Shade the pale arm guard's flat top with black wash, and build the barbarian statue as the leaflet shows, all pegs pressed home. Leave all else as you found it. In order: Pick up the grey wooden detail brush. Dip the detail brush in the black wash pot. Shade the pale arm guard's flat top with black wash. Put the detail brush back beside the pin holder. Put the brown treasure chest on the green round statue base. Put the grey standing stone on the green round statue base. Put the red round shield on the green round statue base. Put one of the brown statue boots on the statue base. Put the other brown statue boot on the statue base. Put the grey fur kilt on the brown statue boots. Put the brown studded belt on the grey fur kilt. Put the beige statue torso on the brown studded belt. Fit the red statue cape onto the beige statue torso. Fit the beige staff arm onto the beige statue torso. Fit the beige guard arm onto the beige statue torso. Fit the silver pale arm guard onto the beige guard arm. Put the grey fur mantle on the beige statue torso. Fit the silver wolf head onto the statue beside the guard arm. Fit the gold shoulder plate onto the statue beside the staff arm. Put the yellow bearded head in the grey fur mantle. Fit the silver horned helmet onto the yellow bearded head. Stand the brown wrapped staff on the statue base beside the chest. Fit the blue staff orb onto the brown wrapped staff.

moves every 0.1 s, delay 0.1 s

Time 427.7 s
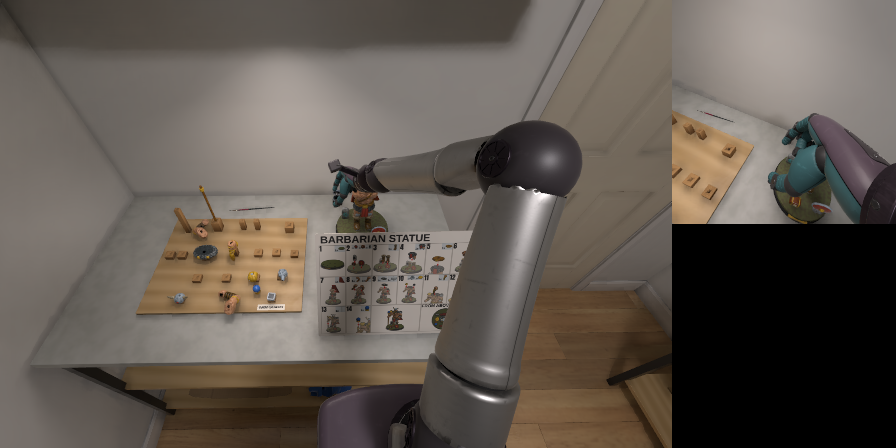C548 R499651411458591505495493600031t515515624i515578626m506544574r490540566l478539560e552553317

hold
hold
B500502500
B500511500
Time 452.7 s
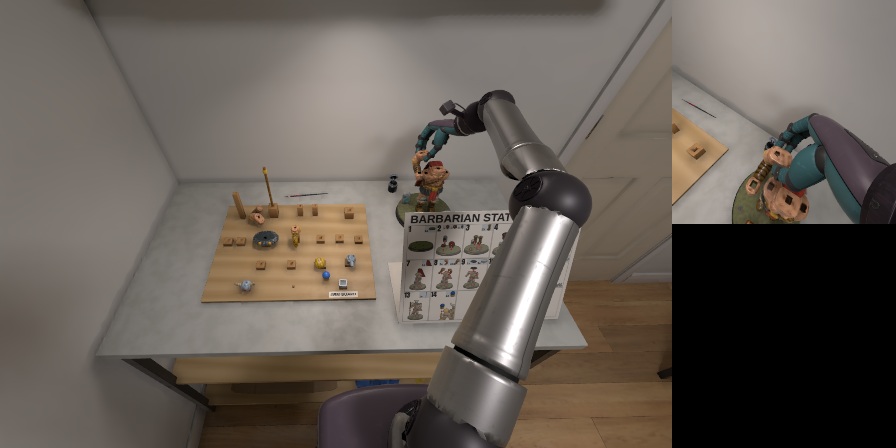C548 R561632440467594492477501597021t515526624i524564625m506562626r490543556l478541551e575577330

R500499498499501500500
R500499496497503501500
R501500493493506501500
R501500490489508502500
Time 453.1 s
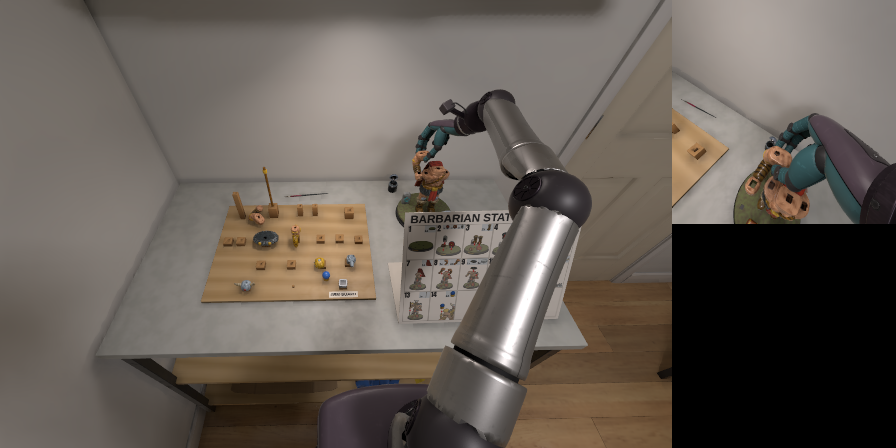C548 R561632439466593490480504598021t515526624i524564625m506562626r490543556l478541551e574577330

R501500488487510502500
R502500488486510503500
R502500489488509502500
R502500492491506502500
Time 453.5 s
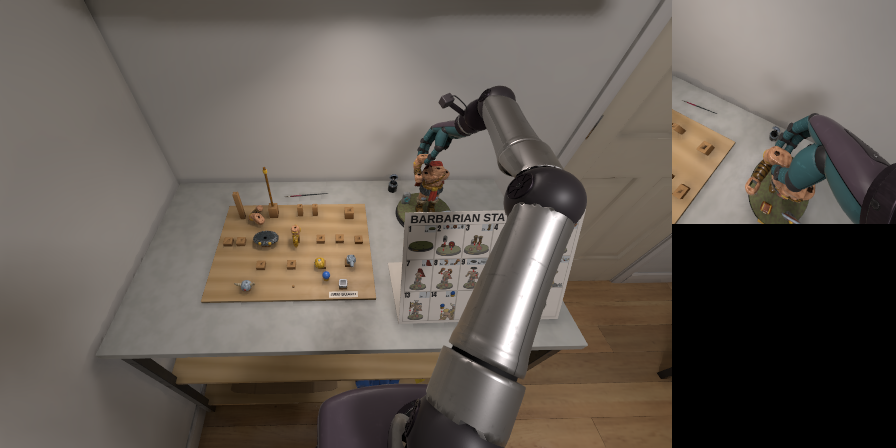C548 R561632435462590480491518598021t515526624i524564625m505562626r490543556l478541551e572576331

R500500494495504501500
R500500496497502501500
hold
hold
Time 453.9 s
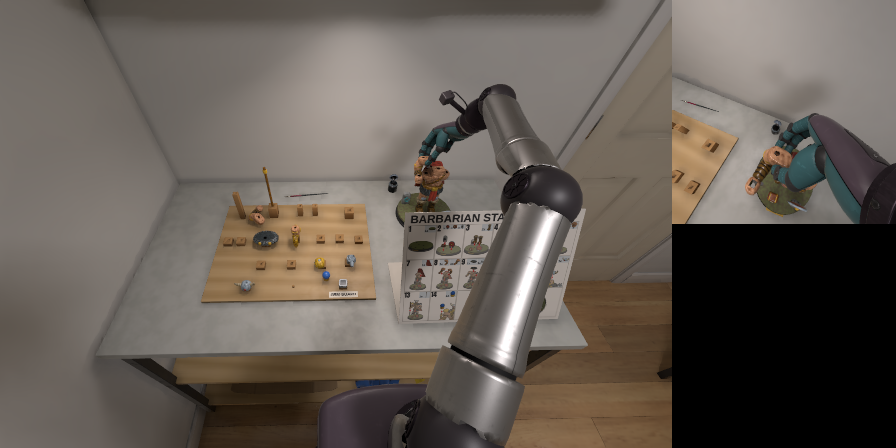C548 R562633434460589476494523597021t515526624i524564625m505562626r490543556l478541551e571577332

hold
R500499498501499500500t505525492i497487496m500489495
R500500498503498500500
R499501497506496500500
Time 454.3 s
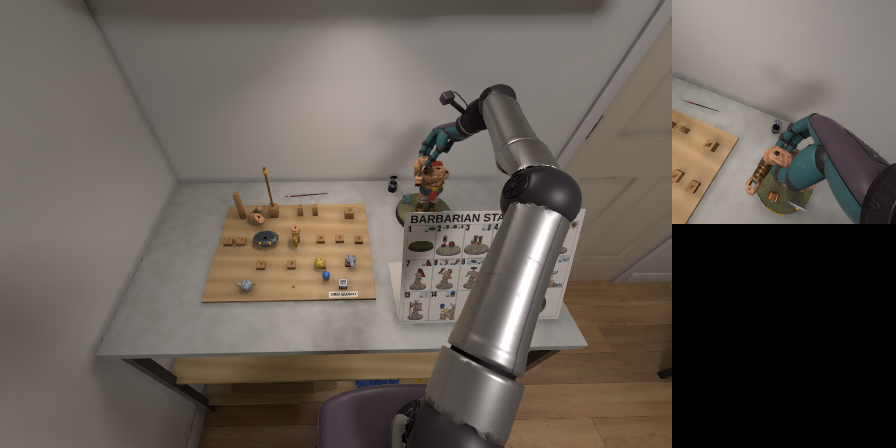C548 R562633434460589477493522597021t516527624i523564625m506562625r490543556l478541551e572576331

R499502496509494500500
R499503494511492501500
R500504493513491501500
R499504494513491502500t502524492i498486495
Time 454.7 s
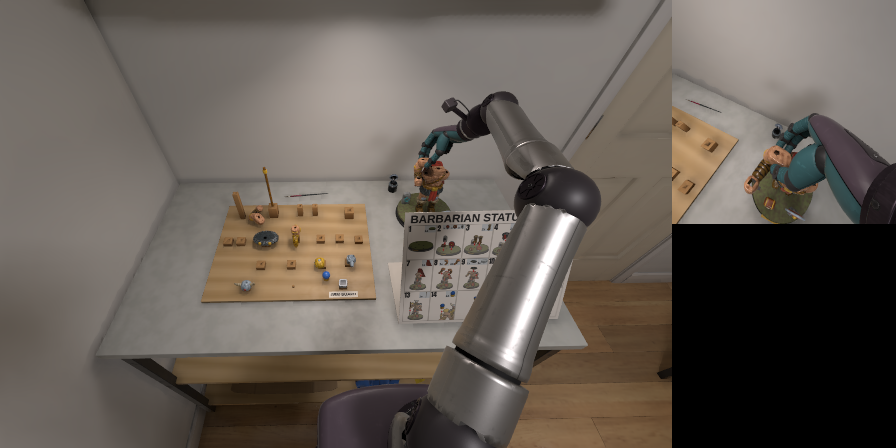C548 R561634433461591485484509598021t517527624i523565625m506561625r490543556l478541551e576574327

R499504495512492502500
R499503496509493501500
R499502497506495501500
R499501497
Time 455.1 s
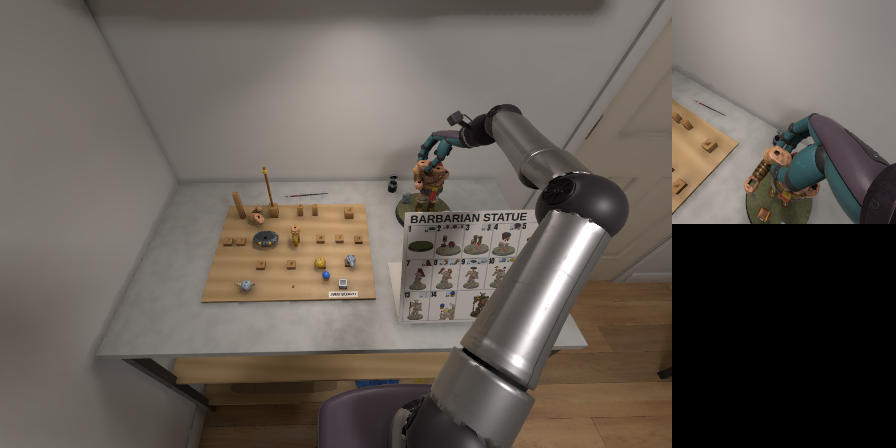C548 R561636432460591491476499597021t516527624i523565625m506561625r490543556l478541551e581574324

R500500498502499501500
Rt501524492
hold
hold
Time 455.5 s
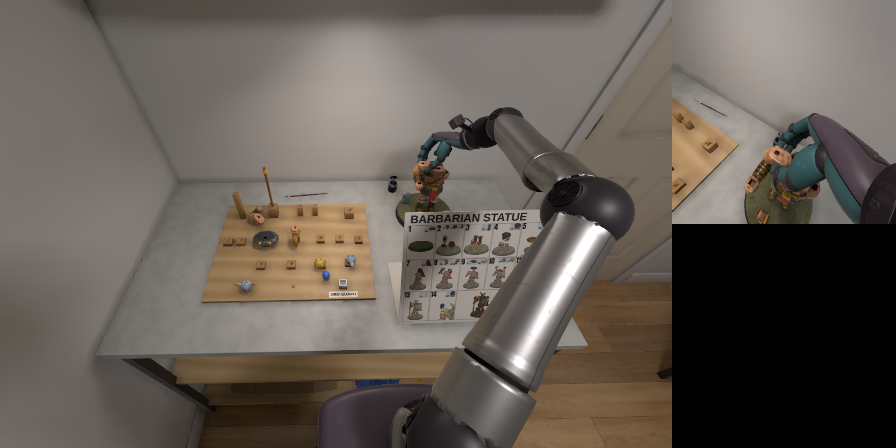C548 R561636432460591492476498597021t515527624i523564625m506562625r490543556l478541551e582574323

hold
R499501498500499500500
R499502498
R499503499
R499502499
